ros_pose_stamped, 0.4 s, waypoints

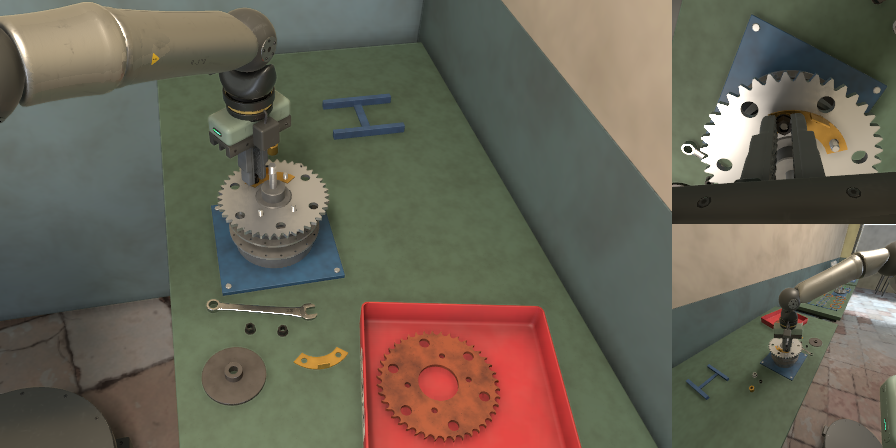R 552 55 123, 0 0 -100, 86 52 0, 11. Camera 487 -669 777, 18 66 -73, 97 -22 4
pose: {position: {x: 0.5523, y: 0.0546, z: 0.1229}, orientation: {x: -0.491, y: -0.871, z: 0.000, w: 0.002}}
gripper: {position: 0.0110}

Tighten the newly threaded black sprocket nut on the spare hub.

pose: {position: {x: 0.5526, y: 0.0547, z: 0.1231}, orientation: {x: -0.814, y: -0.581, z: -0.001, w: 0.002}}
gripper: {position: 0.0000}
